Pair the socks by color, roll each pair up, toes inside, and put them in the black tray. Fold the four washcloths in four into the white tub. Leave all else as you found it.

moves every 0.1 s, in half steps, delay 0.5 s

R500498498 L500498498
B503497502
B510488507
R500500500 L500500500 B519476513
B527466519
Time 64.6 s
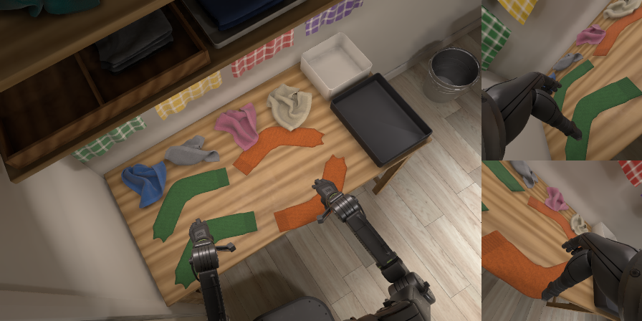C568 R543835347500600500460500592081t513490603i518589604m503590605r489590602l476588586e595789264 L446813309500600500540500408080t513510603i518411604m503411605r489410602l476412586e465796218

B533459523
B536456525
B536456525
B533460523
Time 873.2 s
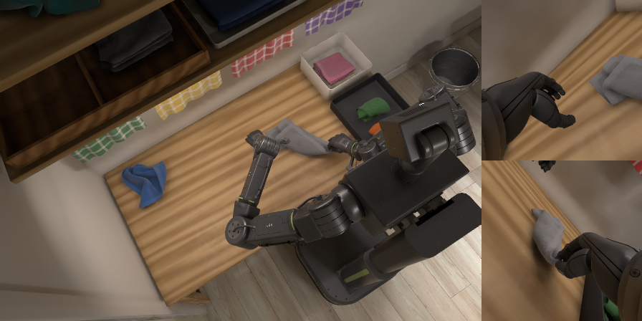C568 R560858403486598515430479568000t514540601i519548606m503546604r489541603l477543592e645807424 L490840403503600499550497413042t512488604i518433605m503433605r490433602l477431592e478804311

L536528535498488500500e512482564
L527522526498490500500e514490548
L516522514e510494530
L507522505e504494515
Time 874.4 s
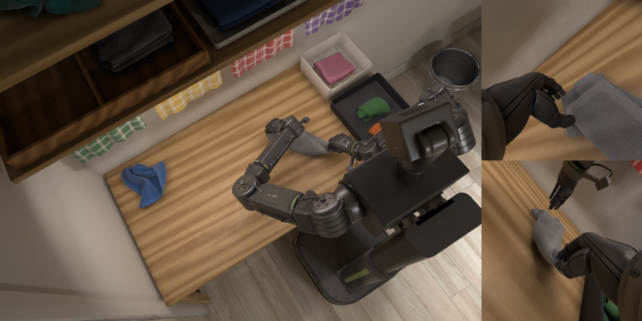C568 R560858403485598515430479568000t514540601i519548606m503546604r489541603l477543592e645807424 L507856422505600493566491426042t512488604i518433605m503433605r490433602l477431592e482800342

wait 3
L502516498
L502534498
L502544498
L500542500
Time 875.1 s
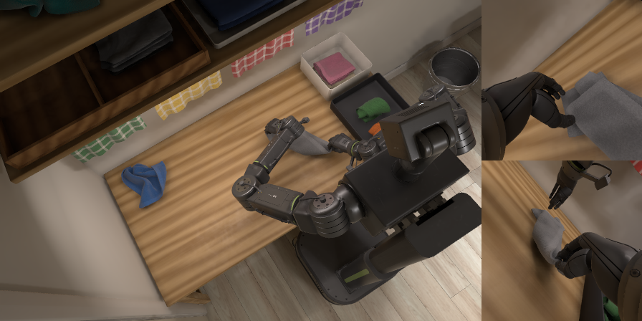C568 R560858403485598515430479568000t514540601i519548606m503546604r489541603l477543592e645807424 L507856421506600493566491426042t512488604i518433605m503433605r490433602l477431592e482800341

L500534498
L500524498
L500514498
Lt500498500i500503500m500503500r500503500l500503500
L502502496t500496500i500502500m500501500r500506500l500506500
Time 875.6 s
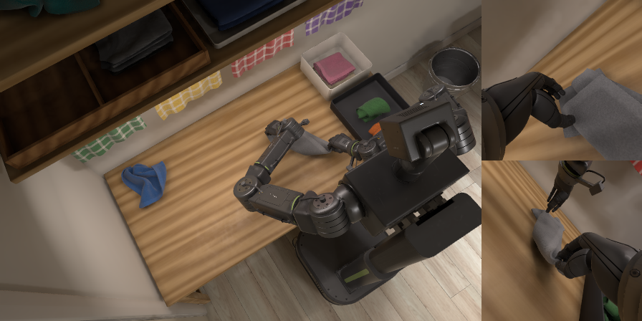C568 R560858403485598515430479568000t514540601i519548606m503546604r489541603l477543592e645807424 L507860422506600493566491426042t512488604i518433605m503433605r490433602l477431592e483801341

L505500495t501491499i500504499m500502499
L505500493t500497500i500503500m500504500r500502500l500502500
L505498493t500497500i500503500m500502500r500504500l500503500
L505498493t500500501i500501500r500502500l500502500
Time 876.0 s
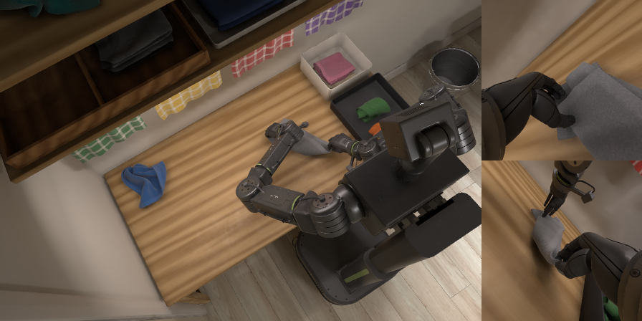C568 R560858403485598515430479568000t514540601i519548606m503546604r489541603l477543592e645807424 L507865422506600493566491426042t512488604i518433605m503433605r490433602l477431592e485803341

L505498493t500497500i500505500m500504500r500504500l500504500
L505500493t500496500
L505500493t500495500i500504500m500504500r500505500l500505500
L505500495t500496500i500504500m500504500
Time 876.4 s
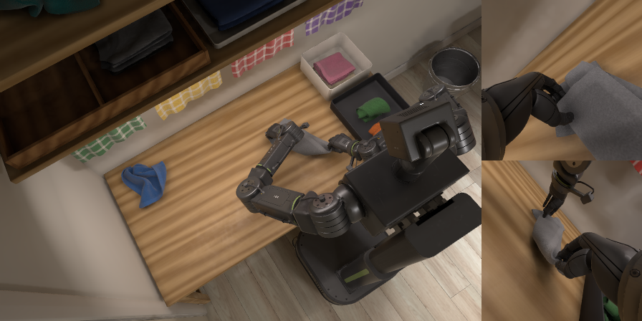C568 R560858403485598515430479568000t514540601i519548606m503546604r489541603l477543592e645807424 L507866421506600493566491426033t513482604i518437605m503436605r490438602l477436592e485804341

L505498495t500496500i500505500m500504500r500505500l500505500
L505498495t500496500i500505500m500504500
L507498493t500496500i500505500m500504500r500505500l500505500
L507500493t500495500i500505500m500504500r500506500l500505500
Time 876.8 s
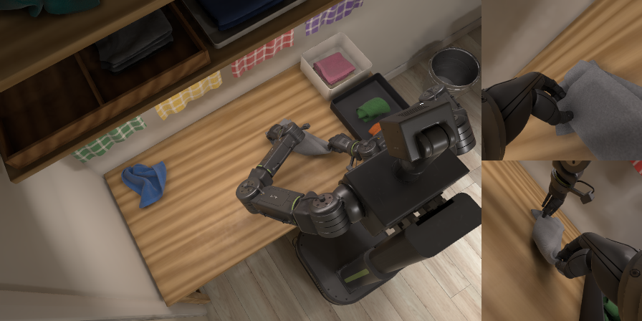C568 R560858403485598515430479568000t514540601i519548606m503546604r489541603l477543592e645807424 L508866420506600493566491426026t513480604i518442605m503440605r490442602l477440592e485804340

L507500493t500495500i500505500m500504500r500506500l500505500
Lt500495500i500505500m500505500r500506500l500505500
Lt500495500i500506500m500505500r500506500l500505500
L500500496t500495500i500506500m500505500r500506499l500505500
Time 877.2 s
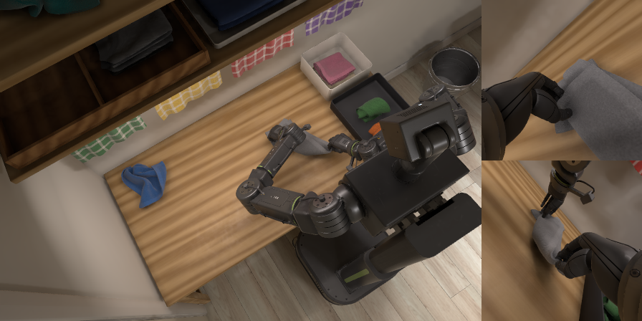C568 R560858403485598515430479568000t514540601i519548606m503546604r489541603l477543592e645807424 L509866419506600493566491426016t513475605i518447605m503445605r490447602l477446592e485804340

Lt500494500i500506499m500505500r500506499l500505500
Lt500492499i500507498m500506500l501505500
Lt500496499m500507499
Li499504499m500508499
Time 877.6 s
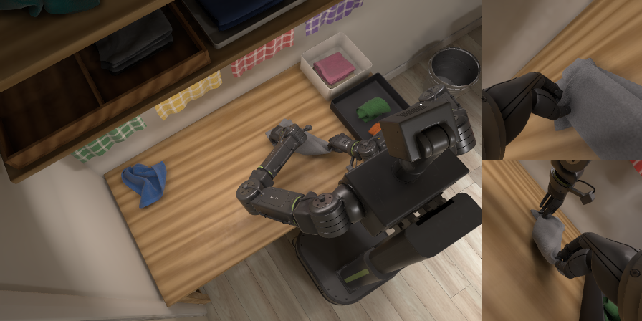C568 R560858403485598515430479568000t514540601i519548606m503546604r489541603l477543592e645807424 L510866418506600493566491426007t512470605i518452606m503449605r490453603l477451592e485804339

Lt500492498i499504499m500504498
Lt501485496i499507498m501504497
Lt502479493i499510496m501505496
Lt502477492i498512495m501507496
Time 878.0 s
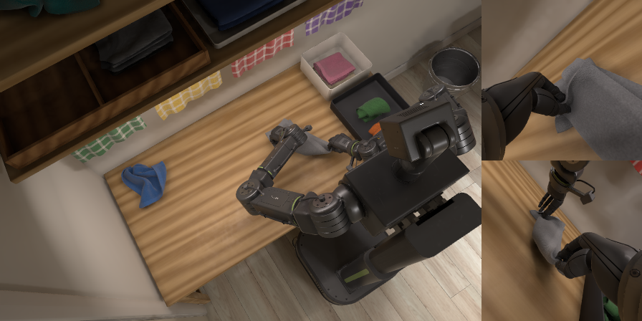C568 R560858403485598515430479568000t514540601i519548606m503546604r489541603l477543592e645807424 L510866418506600493566491426002t513469606i518456606m503453607r489461602l476458592e485804339

hold
hold
L500490498
L498480498e490488503
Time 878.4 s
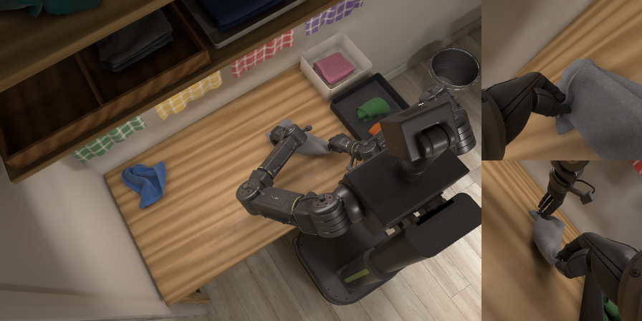C568 R560858403485598515430479568000t514540601i519548606m503546604r489541603l477543592e645807424 L510866418506600493566491426001t512470606i518457606m503455607r489462602l477460592e485804339

L495468495
L495460495
L495458495e479472503
L495460495e477464509
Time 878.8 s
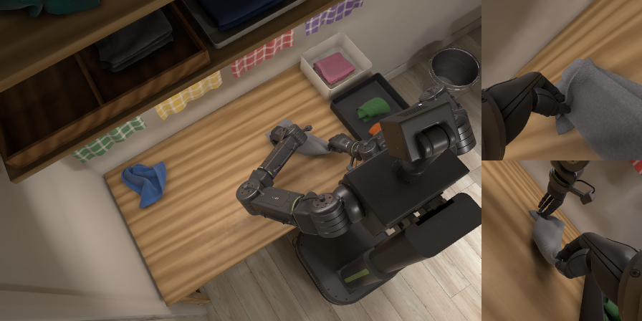C568 R560858403485598515430479568000t514540601i519548606m503546604r489541603l477543592e645807424 L510866418506600493566491426000t512469606i516457606m504456606r489462602l477460592e485804339

L495466495e479464509
L497474496e485472508
Le491482505
L500492498
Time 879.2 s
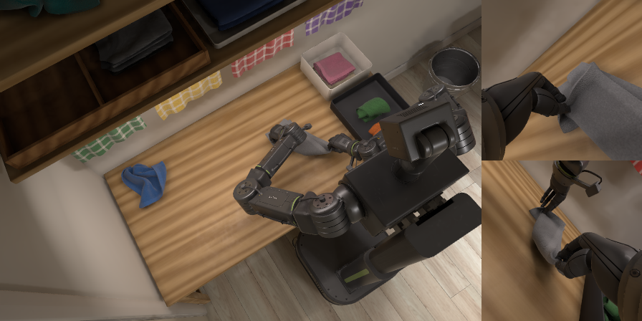C568 R560858403485598515430479568000t514540601i519548606m503546604r489541603l477543592e645807424 L509860418506600493566491426000t512469606i516457606m504456606r489462602l477460592e483802339

hold
hold
hold
hold
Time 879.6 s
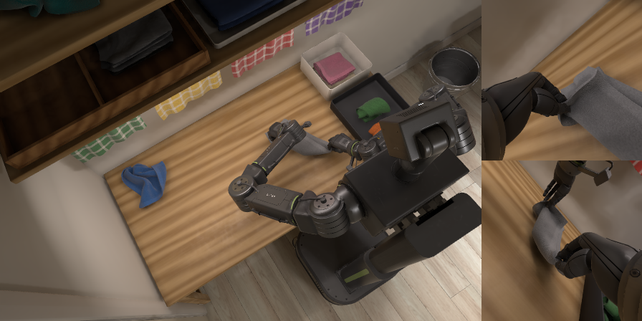C568 R560858403485598515430479568000t514540601i519548606m503546604r489541603l477543592e645807424 L508855417506600493566491426000t512469606i516457606m504456606r489462602l477460592e479797340

hold
hold
R497490506500498500500e508500499 L496492498500506500500
R494480515500496500500e514498498 L492484499502512500500e484478496
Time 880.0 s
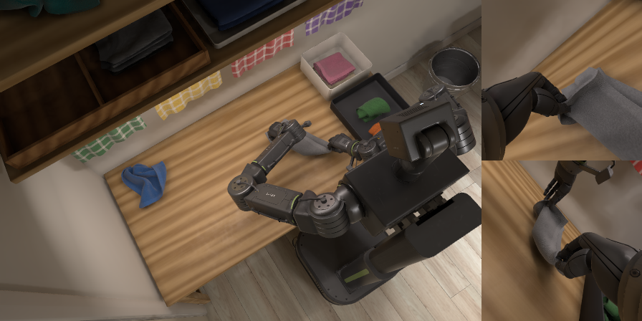C568 R560858403485598515430479568000t514540601i519548606m503546604r489541603l477543592e645807424 L508854417506600493566491426000t512469606i516457606m504456606r489462602l477460592e479795340

R489468525500494500500 L486474500504522500500e474460495
R484458534500492500500 L482468502504528500500e471456490
R481452540500492500500 L478466501504530500500e472460482
R481452542500492500500 L477466503504532500500
R481450540500492502500 L477464503504532500500
R481452540502490502500 L477464505504532502500
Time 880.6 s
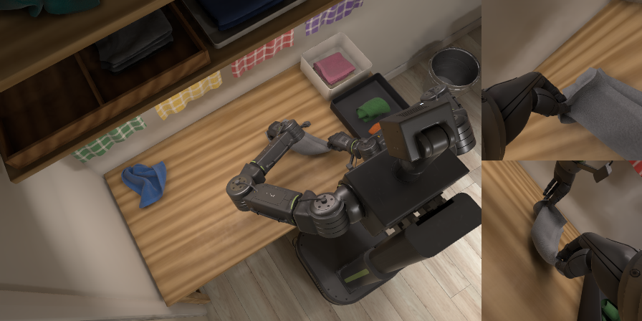C568 R560856404485598514429480568000t514540601i519548606m503546604r489541603l477543592e646807423 L508854417505600493564491424000t512469606i516457606m504456606r489462602l477460592e478794340

R481452542502490500500 L479464505504532502500e483480478
R479452542500490500500 L479464507504532502500
R477452541500492500500 L479464509504532500500
R477452541500492500500 L478466511504532500500
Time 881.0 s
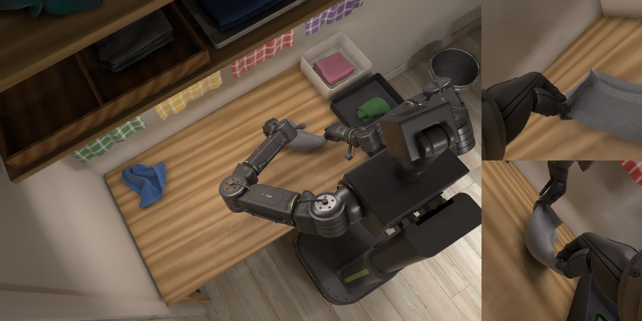C568 R556848412485598513426480564000t514540601i519548606m503546604r489541603l477543592e647802427 L504847418504600495548494412000t512469606i516457606m504456606r489462602l477460592e473787337

R478452544500492500500 L476466511506532501500
R476452543500492500500 L478466511506532501500
R476452543500494502500e489460521 L478466513504532502500
R474454543 L480466514504532502500
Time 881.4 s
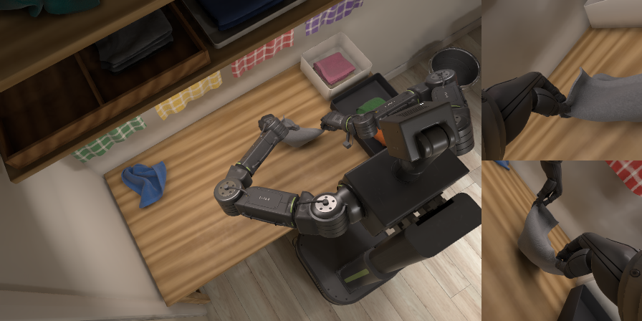C568 R552840419484598512422480559000t514540601i519548606m503546604r489541603l477543592e647795432 L500841419501600497530496405000t512469606i516457606m504457606r489462602l477460592e470783333

R474454543 L480468516503532504500
R474454543502502500500 L480468516503532504500
R475454541502504500500e476468517 L480468518501532504500
R474454543500506500500e473462519 L477468519501530504500
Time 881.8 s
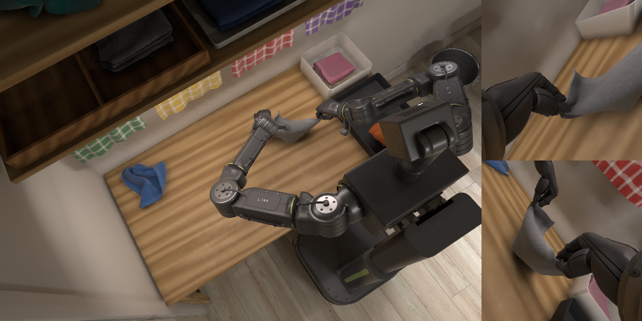C568 R548832427484598511419480556000t514540601i519548606m503546604r489541603l477543592e645789435 L495836422501600499511499401000t512469606i516457606m504457605r489462602l477460592e467778331

R472454543500506500500 L479468522501530504500
R472456545500506500500 L479468522501530504500
R472456545502506500500 L479468524501532504500
R472456545502506500500 L477470523501532504500
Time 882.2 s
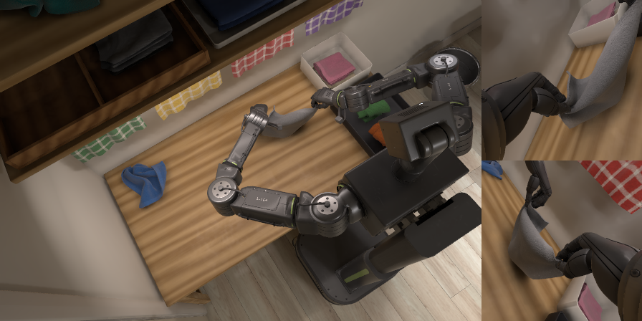C568 R543824435483598511419479555000t514540601i519548606m503546604r489541603l477543592e643783438 L492830425498600501491501400000t512469606i516457606m504457605r489462602l477460592e466774331

R470454545500506500500 L477470525503532504500
R470456545500506500500 L476470527503532504500
R470456545500506500500 L476470527501532504500
R470458545502508502500 L476470527501530506500e515490542
